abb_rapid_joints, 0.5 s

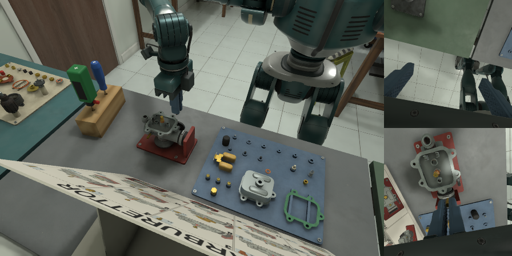R joints 104 62 -103 102 -83 88 -48, 452 -320 155, 0 1 -100, -100 5 0, 5. L joints 141 78 -110 115 -67 112 -140, 331 366 307, 0 0 -100, 0 -100 0, 110. Torso joints 364. Base. Camera 861 -113 563, -63 -25 -73, -37 93 0
T_ROB_R: MoveAbsJ [104.2,62.5,-102.8,102.2,-83.0,88.1,-48.2], vmax, fine, tool0;
T_ROB_R: g_MoveTo 5.4;
T_ROB_L: MoveAbsJ [140.7,77.8,-110.0,114.9,-67.2,112.3,-140.1], vmax, fine, tool0;
T_ROB_L: g_MoveTo 110.0;
Set_torso [364.3];
Set_base [0.0,0.0,0.0];

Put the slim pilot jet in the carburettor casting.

T_ROB_R: MoveAbsJ [102.2,63.8,-104.7,98.9,-85.2,85.0,-55.2], vmax, fine, tool0;
T_ROB_R: g_MoveTo 0.0;
T_ROB_L: MoveAbsJ [140.9,77.5,-109.8,114.7,-67.0,112.6,-140.0], vmax, fine, tool0;
Set_torso [362.5];
